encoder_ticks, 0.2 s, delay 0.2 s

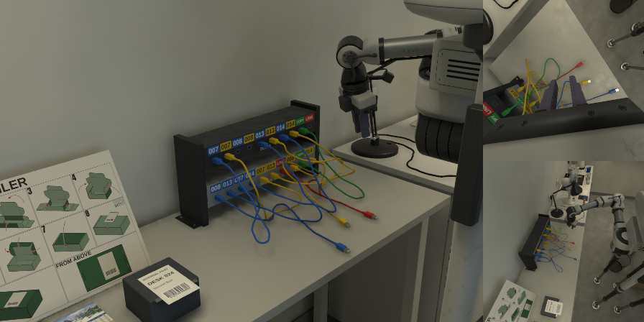R joints 88 107 -87 122 -87 93 -32, 602 -232 1004, -1 -27 -96, -91 39 -10, 24. Torso joints 665. Camera -183 848 1457, 71 -60 -38, -65 -76 -3
3048,3261,1056,3439,1056,3106,1686,24,665

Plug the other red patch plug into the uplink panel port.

3036,3253,985,3450,1073,3118,2038,24,665
